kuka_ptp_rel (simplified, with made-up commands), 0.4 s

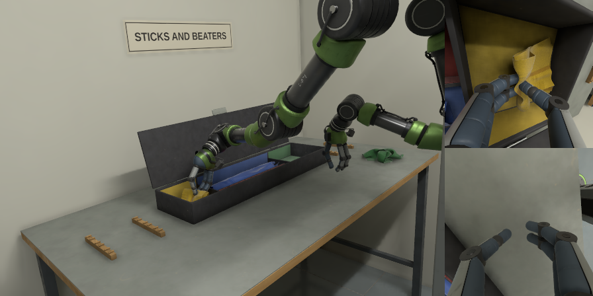R joints -13 -23 135 -18 -76 -154, 366 -192 887, 0 0 -100, -97 25 0, 24, tips 0 -21 146, 12 20 146, -12 20 147. L joints -14 40 41 -63 -99 -76, 666 233 853, -1 42 -91, 0 91 42, 0, tips 0 8 144, 12 -5 147, -12 -5 146. Torso joints 636. Base. Camera -286 959 1295, 72 -65 -24, -68 -73 -8

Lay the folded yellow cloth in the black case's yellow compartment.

R: GRIP(23.6)
L: PTP_REL {A1 -0.91, A2 -0.09, A3 -0.89, A4 -0.58, A5 0.28, A6 1.84}
